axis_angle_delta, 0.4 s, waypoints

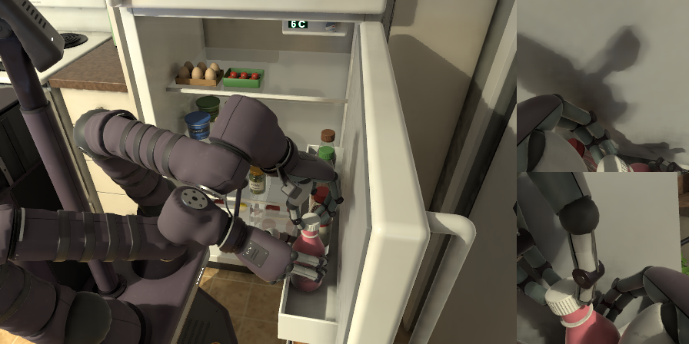R 491 -44 26, 53 58 -62, 74 -67 0, 55, tips 15 6 140, 24 76 141, 6 76 141, -9 37 57, -23 35 52. L 494 -39 107, 3 3 -100, -77 -64 -4, 26, tips 15 -21 139, 24 -62 140, 6 -62 140, -9 -36 58, -23 -35 52. Camera 508 -546 585, -17 79 -59, 98 19 -2

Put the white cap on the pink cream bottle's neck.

right rotation: -0.52 0.86 0.01 0.1; gripper: 4.1; thumb: 0.0 2.9 -0.5; index: -0.3 -1.6 -0.4; middle: 0.0 -1.6 -0.5; ring: 0.0 0.0 0.0; little: 0.0 -0.1 0.1
left position: 0.0 0.0 -0.8; rotation: -0.70 -0.71 -0.03 0.8; gripper: 1.1; thumb: 0.0 -1.4 -0.3; index: -0.1 0.8 -0.2; middle: 0.1 0.6 -0.2; ring: 0.0 0.0 0.0; little: 0.0 0.0 0.0
